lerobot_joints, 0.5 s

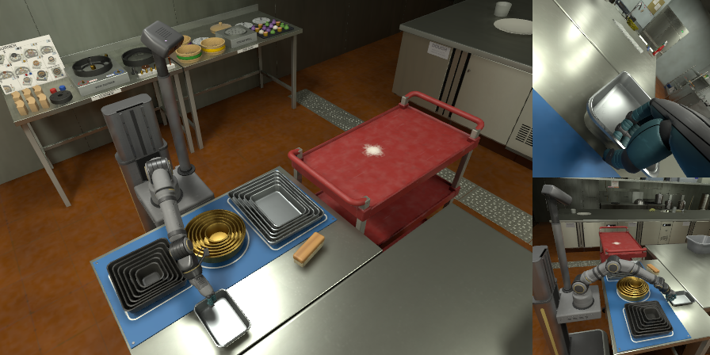R joints 13 45 0 73 27 22 -36, 668 -101 820, 10 0 -100, 100 2 10, 5, tips 13 24 104, 18 42 100, 4 42 98. Torso joints 433. Base. Camera 1381 -303 1990, -63 41 -66, 58 82 -5
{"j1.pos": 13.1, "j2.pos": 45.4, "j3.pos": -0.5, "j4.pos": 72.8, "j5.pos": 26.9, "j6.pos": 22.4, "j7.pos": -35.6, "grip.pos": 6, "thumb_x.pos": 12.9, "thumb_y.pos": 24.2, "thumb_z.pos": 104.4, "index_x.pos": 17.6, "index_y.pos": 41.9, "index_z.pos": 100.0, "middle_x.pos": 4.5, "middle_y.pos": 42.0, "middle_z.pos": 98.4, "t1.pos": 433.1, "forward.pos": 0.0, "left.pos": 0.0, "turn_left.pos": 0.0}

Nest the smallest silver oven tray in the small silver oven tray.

{"j1.pos": 13.4, "j2.pos": 45.5, "j3.pos": 0.0, "j4.pos": 73.1, "j5.pos": 27.1, "j6.pos": 21.8, "j7.pos": -36.1, "grip.pos": 0, "thumb_x.pos": 13.7, "thumb_y.pos": 33.9, "thumb_z.pos": 104.9, "index_x.pos": 16.0, "index_y.pos": 27.0, "index_z.pos": 89.8, "middle_x.pos": 7.2, "middle_y.pos": 26.3, "middle_z.pos": 82.0, "t1.pos": 433.0, "forward.pos": 0.1, "left.pos": -0.1, "turn_left.pos": 0.0}
